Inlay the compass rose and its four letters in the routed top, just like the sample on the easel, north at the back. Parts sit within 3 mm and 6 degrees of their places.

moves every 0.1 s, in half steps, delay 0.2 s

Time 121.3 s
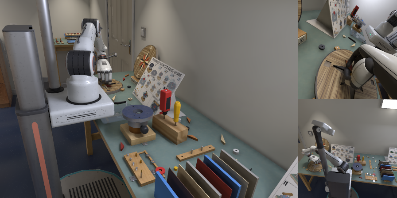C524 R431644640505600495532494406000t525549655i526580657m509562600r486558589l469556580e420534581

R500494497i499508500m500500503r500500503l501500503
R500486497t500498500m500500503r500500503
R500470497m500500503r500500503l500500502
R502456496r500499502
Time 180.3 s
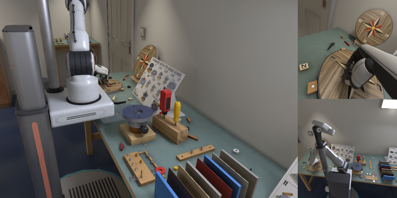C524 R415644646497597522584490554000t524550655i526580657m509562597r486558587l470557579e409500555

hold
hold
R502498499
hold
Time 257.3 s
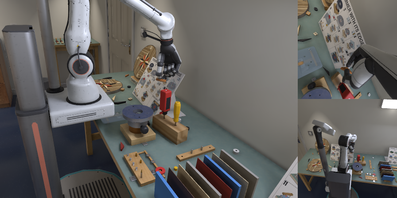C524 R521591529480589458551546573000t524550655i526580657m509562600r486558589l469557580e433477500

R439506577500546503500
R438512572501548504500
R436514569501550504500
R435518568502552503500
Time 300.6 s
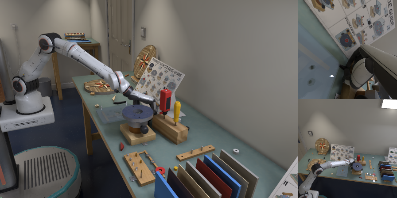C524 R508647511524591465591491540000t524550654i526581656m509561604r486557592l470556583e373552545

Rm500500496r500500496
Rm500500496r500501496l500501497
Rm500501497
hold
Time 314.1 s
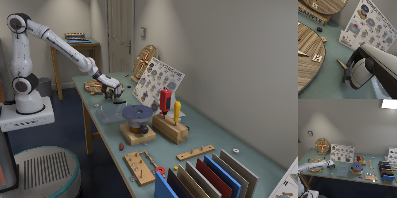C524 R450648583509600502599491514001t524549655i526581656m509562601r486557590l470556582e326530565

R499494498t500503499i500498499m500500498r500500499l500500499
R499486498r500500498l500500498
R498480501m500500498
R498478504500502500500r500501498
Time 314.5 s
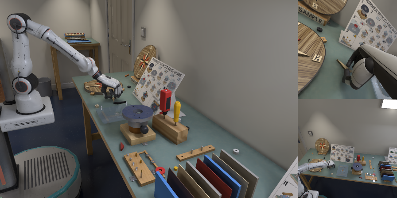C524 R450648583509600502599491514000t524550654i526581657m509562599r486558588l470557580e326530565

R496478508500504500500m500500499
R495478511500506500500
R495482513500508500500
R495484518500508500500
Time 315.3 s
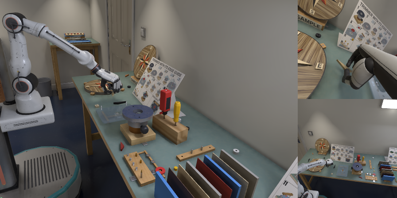C524 R448640587509600501599491506000t524550654i526581657m509562597r486559586l469557578e320530565

R486490546501524502500
R481496557500530500500
R477498575500540500500
R474498592500548500500
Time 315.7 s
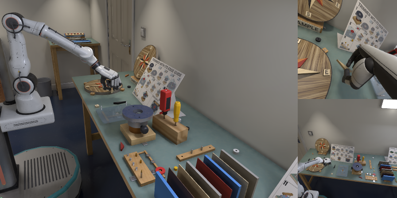C524 R445638595508600500599492492000t524550654i526581657m509562597r486559586l469557578e319530565

R472498600498550501500
R471500601498552501500
R470502599500550503500
R472504596501548504500
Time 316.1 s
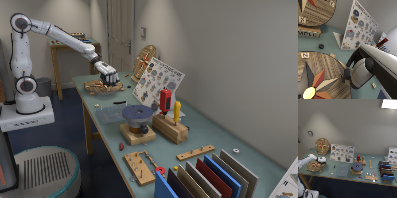C524 R440637614509600497591491459000t524550654i526581657m509562597r486559586l469557578e327531571

R473504587501544504500
R476504573501538504500
R479508561502530503500
R484512548502524503500
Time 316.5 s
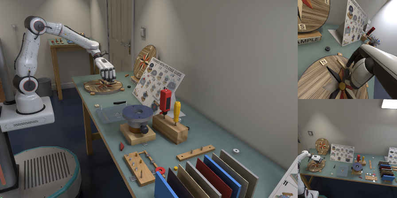C524 R434637634507600494570491429000t524550654i526581657m509562597r486559586l469557578e338535587

R489514530502516503500
R493512515502508503500
R498508504501504502500
hold
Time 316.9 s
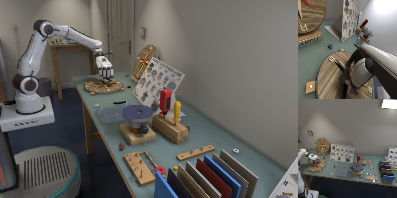C524 R430639645505600493556491417000t524550654i526581657m509562597r486559586l469557578e344541598

R499500498501500502500
hold
hold
R499500496
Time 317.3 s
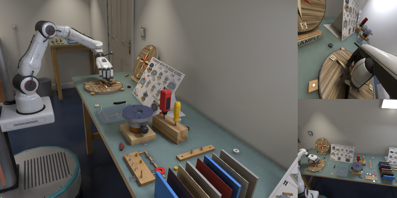C524 R430640646504600493554492416000t524550654i526581657m509562597r486559586l469557578e345542599

R498504494502500499500
R499508496
R498508497
R499506496
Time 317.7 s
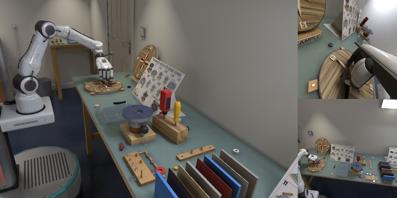C524 R430641645505600494554493416000t524550654i526581657m509562597r486559586l469557578e345542599

R498500494
R500498493
R500498493
R499500496
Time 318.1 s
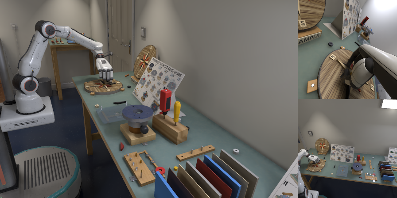C524 R430642645504600494554493416000t524550654i526581657m509562597r486559586l469557578e345542599

R498504497
R499506498
R500506500
hold
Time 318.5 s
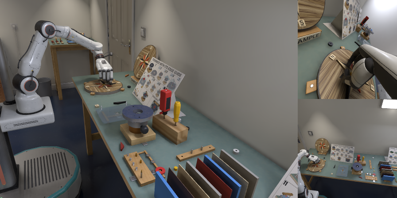C524 R430643644505600494554493416000t524550654i526581657m509562597r486559586l469557578e345542598

hold
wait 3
R499498496
hold
R499498496
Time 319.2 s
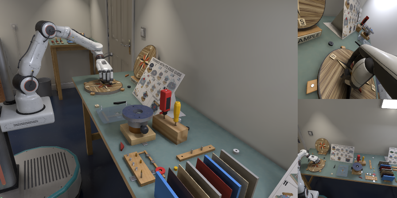C524 R430644644505600494554493416000t524550654i526581657m509562597r486559586l469557578e345542599

hold
hold
Ri500498500
R499498498499502498500t500501500i500499500
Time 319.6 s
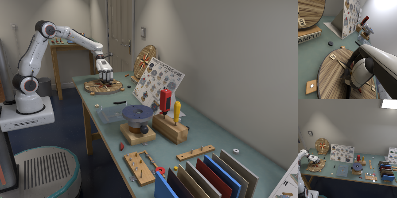C524 R430644644505600494554493416000t524550654i526581657m509562597r486559586l469557578e345542599

Rt500499500i500500499
R499498498500500500500i500501499
Rt500498500i500502500
R499498496500498500500t500495500i499507500m500500503r500499502l500500502
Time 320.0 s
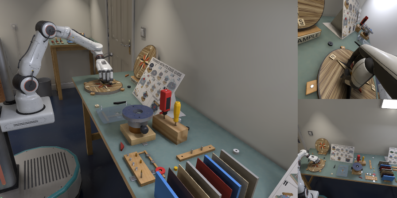C524 R430644644505600494554492416001t524549655i526581657m509562597r486559586l469557578e346542599

R499494498t500493500i499509500m500499504r500500503
R499484498t500495500m500499505r500500503l500500502
R500470497t500498500m500500503r500500503l501500502
R499456496m500500503r500500503l501500502
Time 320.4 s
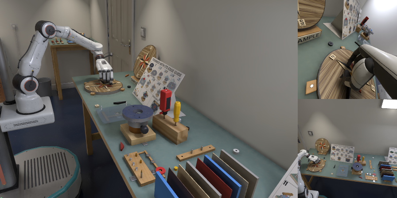C524 R430643644505600494554492417010t524544655i525589656m509561600r486558588l469556580e345542599

R500438493m500501503r499500503l500500502
R502422489l500500502
R505408479r500499502
R507400468500498500500l501499501
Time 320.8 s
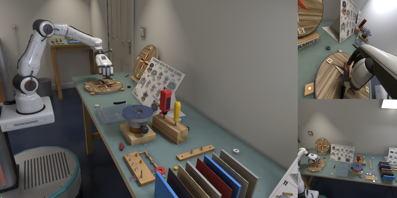C524 R430632643505600494555492417013t524543655i525591657m509562605r486558592l469556583e343540596

R512396450500494500500l501499501
R517398430500492500500
R521428407500490500500
R525456390498488501500
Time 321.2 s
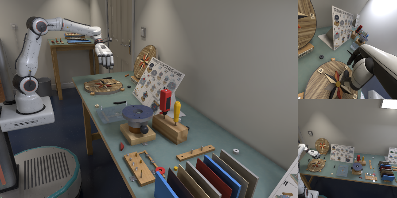C524 R432611635505600494557492418013t524543655i525591657m509562605r486557594l470555584e339536588

R529480377497488500500
R529494377499488498500
R528500376499486498500
R529500374499486498500
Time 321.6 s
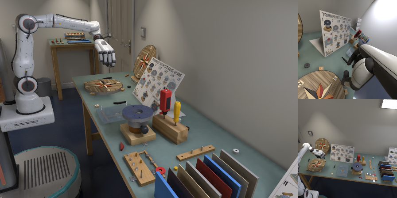C524 R438602612505600495564493424013t524543655i525591657m509562605r486557594l470555584e330531575

R528500373499488498500
R529500374499488498500
R529500374498486497500
R529500374498486497500
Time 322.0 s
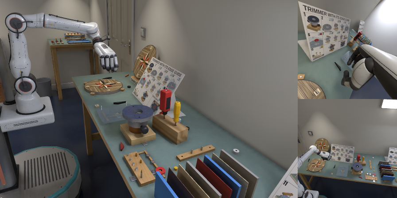C524 R445603585505600496572493431013t524543655i525591657m509562605r486557594l470555584e321530566

R529500374498488497500
R529500377499488498500
R529500374498488497500
R529500374498488497500
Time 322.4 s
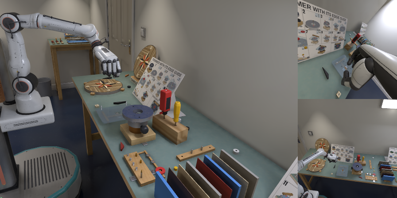C524 R452603558506600496579493439013t524543655i525591657m509562605r486557594l470555584e317530564

R529502377498488497500
R531500373498486497500
R530500376499486498500
R532500375499488498500
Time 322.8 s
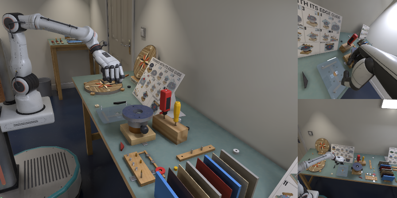C524 R458602531507600497585493448013t524543655i525591657m509562605r486557594l470555584e321530564

R531500373498488497500
R530500376498488497500
R529500374498488497500
R531504373499488498500
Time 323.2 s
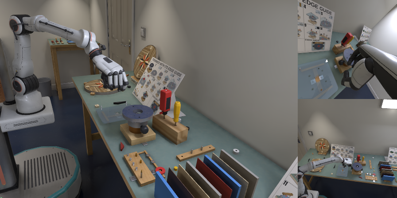C524 R465602505507600497590492457013t524543655i525591657m509562605r486557594l470555584e332531558

R530508376499488498500
R531518381499488498500
R525544400499488496500
R520570417498492497500
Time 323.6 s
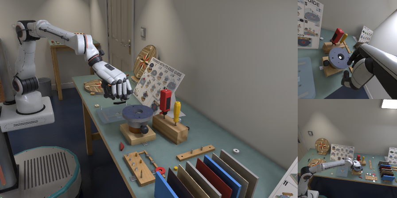C524 R472603478507600498594493466013t524543655i525591657m509562605r486557594l470555584e347537545

R515582441498494497500
R512578462
R507572475499498498500
R506570484
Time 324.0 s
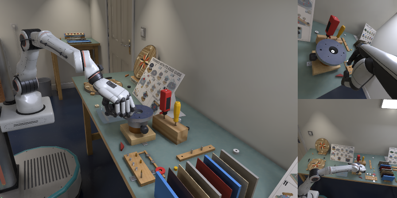C524 R476617461508600498596492473013t524543655i525591657m509562605r486557594l470555584e357546532

R504566488
R501560492499500498500
R499548496
R499540498
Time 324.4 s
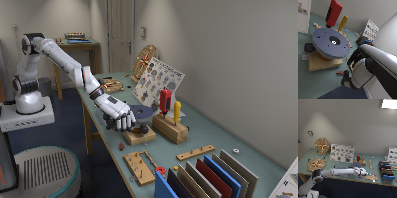C524 R477632457508600498596492473013t524543655i525591657m509562605r486557594l470555584e361550528

R500530500
R500524500
R500516503
R498508501
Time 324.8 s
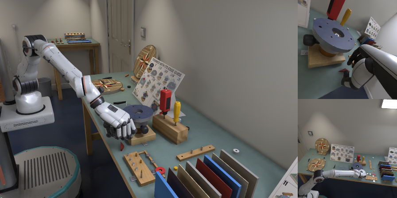C524 R478640456509600497596491474013t524543655i525591657m509562605r486557594l470555584e362552526

R498502501
hold
hold
hold
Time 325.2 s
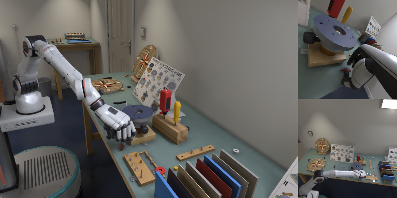C524 R478643456509600497596491473013t524543655i525591657m509562605r486557594l470555584e363553526

hold
hold
R498496504
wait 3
R506506491502498499500
R513514481
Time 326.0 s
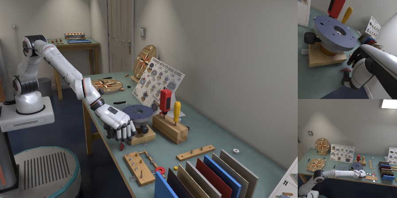C524 R478642457509600497596491473013t524543655i525591657m509562605r486557594l470555584e363553526

R510520483
R504518495
R500512500
R498508501
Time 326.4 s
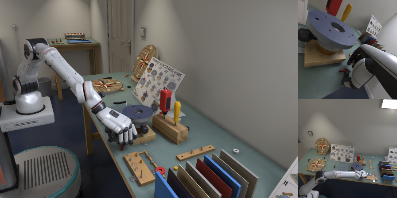C524 R480645454509600498596491474013t524543655i525591657m509562605r486557594l470555584e365556523

R498502501
hold
hold
Rt500503500i500497500
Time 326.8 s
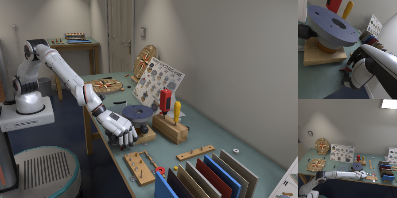C524 R480648454509600498596491474013t524543655i525591657m509562605r486557594l470555584e366557522

Rt500505500i500495500
Ri500495500
Rt500503500i500495500
Rt500502500i500495500
Rt501502500i501495500
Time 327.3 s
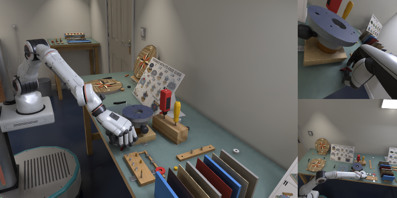C524 R480648454509600498596491474006t524547655i525586657m509562605r486557594l470555584e366557523

Rt501503500i501494500
Rt500504500i501494500
Rt500499500i500499500
Rt500501498i500499498m500500499r500500498l500500499
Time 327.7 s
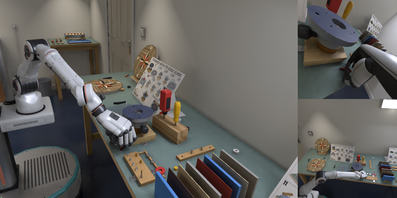C524 R480648454509600498596491474001t525549655i526580657m509562605r486557594l470555584e366557523

Rm500500497r500500497l500501497
Rt500503499i500497499m500500496r500500496
Rm500500496r500501497l501501497
hold
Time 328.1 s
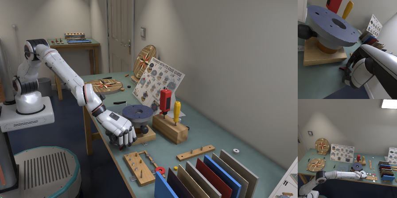C524 R480648454509600498596491474001t525549654i526580656m509562603r486557591l469556582e366557523

Rr500500499
Rm500500499
R498496501
R498490501
R498478501
R498468501
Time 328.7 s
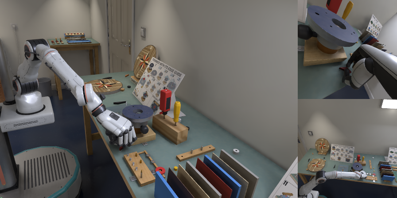C524 R480648454509600498596491474000t524549655i526579657m509562599r486558589l470557580e365557523

R498454504
R496440508500502500500
R490420514
R486408522
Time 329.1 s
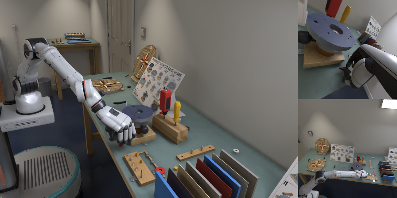C524 R480641454509600498596491474000t524549655i526579657m509562599r486558589l470557580e364555524

R480408531
R475420542
R468432562501502502500
R459444580
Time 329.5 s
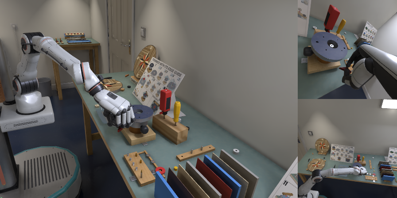C524 R477623458510600498596490473000t524549655i526579657m509562599r486558589l470557580e359548529

R451468598501502502500
R448490607501502502500
R448500614501502502500
R449500616501502502500
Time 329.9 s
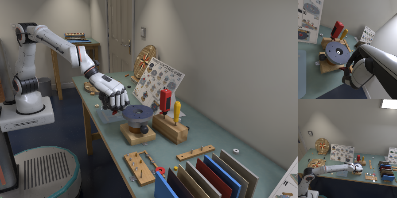C524 R469612474510599498595490472000t524549655i526579657m509562599r486558589l470557580e347538542

R449500616501502502500
R452500617502502503500
R455500617502502503500
R458502617502502503500
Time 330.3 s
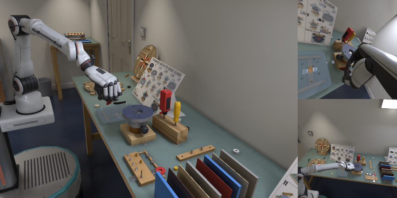C524 R458612499510599497595489469000t524549655i526579657m509562599r486558589l470557580e331531556

R459502619501502502500
R460500621501502502500
R462500620502502503500
R464500620502502503500
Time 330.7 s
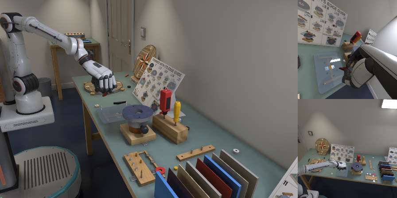C524 R448612524510599497594489467000t524549655i526579657m509562599r486558589l470557580e314530565

R468500622502502503500
R471500623501502502500
R473502622501502502500
R472502624502502503500
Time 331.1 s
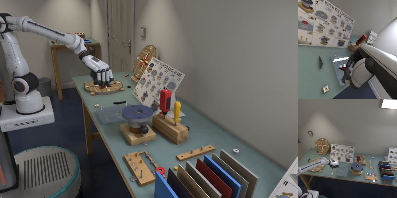C524 R440612549509599497593490465000t524549655i526579657m509562599r486558589l470557580e301531566

R477500624502502503500
R478500625504502502500
R480502624504502502500
R482502625502502503500
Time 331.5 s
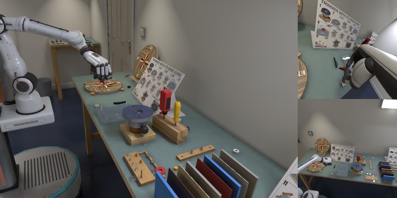C524 R434612575509599496592490463000t524549655i526579657m509562599r486558589l470557580e298532559

R483502626502502503500
R486502627
R488502626501502502500
R490504625
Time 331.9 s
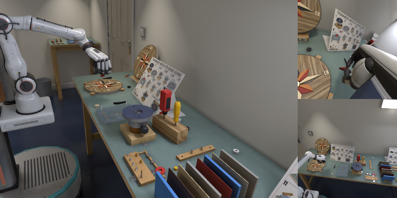C524 R430612601509599496591490460000t524549655i526579657m509562599r486558589l470557580e307531558

R491510626504502502500
R493522619504502502500
R496552598
R497578576501500502500
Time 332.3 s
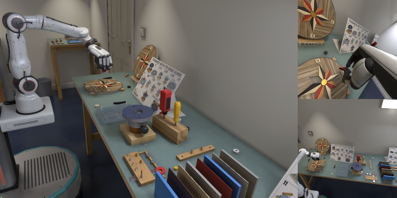C524 R428612628509599496590490458000t524549655i526579657m509562599r486558589l470557580e320530567

R497586548
R499580530
R499566513
R496554505
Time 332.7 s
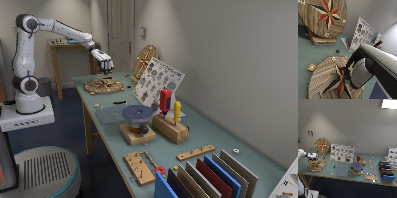C524 R427626645508600495590490457000t524550655i526579657m509562599r486558589l470557580e330532580

R498536501
R500522500
hold
R499502498
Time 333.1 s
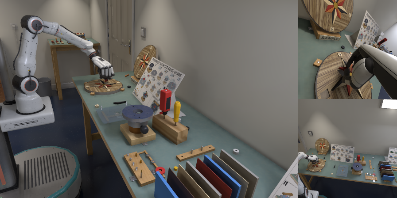C524 R427638647508600496590491457000t524550655i526579657m509562599r486558589l470557580e333534585

hold
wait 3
R499500496
hold
R499498496
